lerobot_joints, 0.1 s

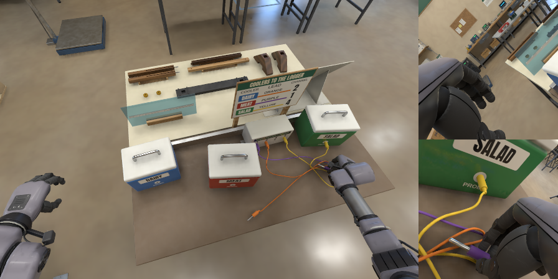R joints -3 40 65 18 -39 49, 392 -660 810, 2 6 -100, 65 -76 -3, 8, tips 15 34 124, 21 57 125, 5 56 125, -12 41 57, -27 39 53. L joints -12 46 126 20 -50 20, 490 395 1075, 38 8 -92, -92 17 -36, 40, tips 15 -19 124, 23 -75 126, 5 -74 125, -13 -75 122, -34 -75 110. Torso joints 563. Base. Head -15 60. Camera 224 -17 1659, 48 -13 -87, -26 -97 0
{"right_j1.pos": -2.9, "right_j2.pos": 39.7, "right_j3.pos": 64.5, "right_j4.pos": 17.8, "right_j5.pos": -39.0, "right_j6.pos": 49.5, "right_grip.pos": 8, "right_thumb_x.pos": 14.6, "right_thumb_y.pos": 33.9, "right_thumb_z.pos": 124.2, "right_index_x.pos": 21.3, "right_index_y.pos": 57.2, "right_index_z.pos": 125.5, "right_middle_x.pos": 5.0, "right_middle_y.pos": 56.2, "right_middle_z.pos": 124.8, "right_ring_x.pos": -11.6, "right_ring_y.pos": 40.9, "right_ring_z.pos": 57.3, "right_little_x.pos": -27.4, "right_little_y.pos": 38.5, "right_little_z.pos": 53.4, "left_j1.pos": -12.2, "left_j2.pos": 45.7, "left_j3.pos": 125.7, "left_j4.pos": 20.1, "left_j5.pos": -49.5, "left_j6.pos": 20.4, "left_grip.pos": 42, "left_thumb_x.pos": 14.8, "left_thumb_y.pos": -19.1, "left_thumb_z.pos": 124.3, "left_index_x.pos": 23.0, "left_index_y.pos": -74.5, "left_index_z.pos": 125.6, "left_middle_x.pos": 5.0, "left_middle_y.pos": -74.0, "left_middle_z.pos": 125.3, "left_ring_x.pos": -13.2, "left_ring_y.pos": -74.6, "left_ring_z.pos": 121.8, "left_little_x.pos": -34.0, "left_little_y.pos": -75.2, "left_little_z.pos": 109.6, "t1.pos": 562.6, "forward.pos": 0.0, "left.pos": 0.0, "turn_left.pos": 0.0, "pan.pos": -15.0, "tilt.pos": 60.0}

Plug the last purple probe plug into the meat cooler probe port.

{"right_j1.pos": -7.1, "right_j2.pos": 44.0, "right_j3.pos": 72.7, "right_j4.pos": 20.0, "right_j5.pos": -43.4, "right_j6.pos": 53.3, "right_grip.pos": 0, "right_thumb_x.pos": 15.9, "right_thumb_y.pos": 44.1, "right_thumb_z.pos": 121.2, "right_index_x.pos": 20.3, "right_index_y.pos": 50.2, "right_index_z.pos": 123.3, "right_middle_x.pos": 5.0, "right_middle_y.pos": 51.9, "right_middle_z.pos": 122.7, "right_ring_x.pos": -11.5, "right_ring_y.pos": 41.3, "right_ring_z.pos": 56.4, "right_little_x.pos": -27.2, "right_little_y.pos": 39.0, "right_little_z.pos": 52.1, "left_j1.pos": -12.2, "left_j2.pos": 45.6, "left_j3.pos": 125.7, "left_j4.pos": 20.0, "left_j5.pos": -49.5, "left_j6.pos": 20.4, "left_grip.pos": 42, "left_thumb_x.pos": 15.1, "left_thumb_y.pos": -19.3, "left_thumb_z.pos": 124.2, "left_index_x.pos": 23.2, "left_index_y.pos": -73.9, "left_index_z.pos": 125.8, "left_middle_x.pos": 5.0, "left_middle_y.pos": -73.7, "left_middle_z.pos": 124.8, "left_ring_x.pos": -13.6, "left_ring_y.pos": -74.3, "left_ring_z.pos": 121.8, "left_little_x.pos": -34.3, "left_little_y.pos": -75.4, "left_little_z.pos": 109.5, "t1.pos": 562.7, "forward.pos": 0.0, "left.pos": 0.0, "turn_left.pos": 0.0, "pan.pos": -15.0, "tilt.pos": 60.0}
